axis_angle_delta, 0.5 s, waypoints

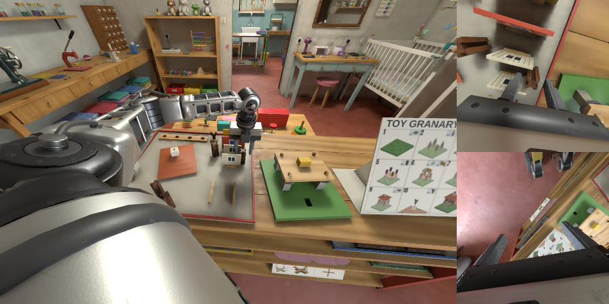R 343 -212 385, 0 0 -100, 0 100 0, 110. L 465 319 72, 0 0 -100, 64 -77 -1, 46. Base. Head 43 43. Camera 100 57 481, 53 50 -68, 69 -73 0

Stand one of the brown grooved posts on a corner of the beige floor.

right position: 0.0 0.0 0.0
left position: 0.0 0.0 -1.6; rotation: -0.24 -0.93 0.29 0.1
base: 0.0 0.0 0.0
head: -0.1 0.0
